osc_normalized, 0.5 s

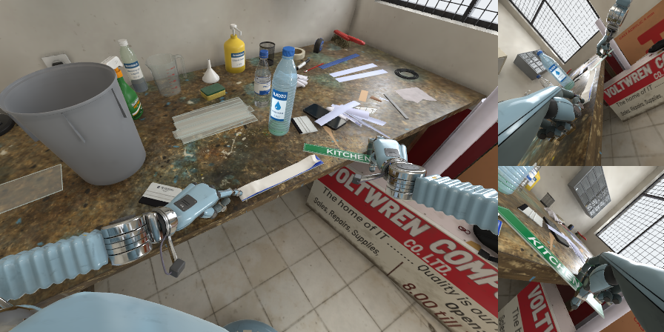R 684 -224 911, 25 -13 -96, 97 4 24, 39, tips 16 62 127, 25 118 128, 7 118 127, -9 63 70, -21 61 61. L 359 193 914, 16 -5 -99, -93 33 -16, 0, tips 34 -119 86, 32 -167 128, 6 -62 69, -10 -58 63, -22 -58 57. Head 17 49. Camera 101 23 1435, 63 19 -75, 29 -96 0

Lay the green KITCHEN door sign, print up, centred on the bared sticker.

[-0.001, -0.002, 0.000, 0.000, 0.000, -0.001, 0.61, 0.006, 0.085, -0.013, -0.005, -0.048, -0.008, 0.001, -0.052, -0.014, -0.003, -0.001, -0.048, 0.004, -0.001, -0.044, 0.000, -0.001, 0.000, 0.000, 0.000, -0.001, 0.99, 0.000, 0.000, 0.000, 0.000, 0.000, 0.000, 0.000, 0.000, 0.000, 0.000, 0.000, 0.000, 0.000, 0.000, 0.000, 0.000, 0.000]
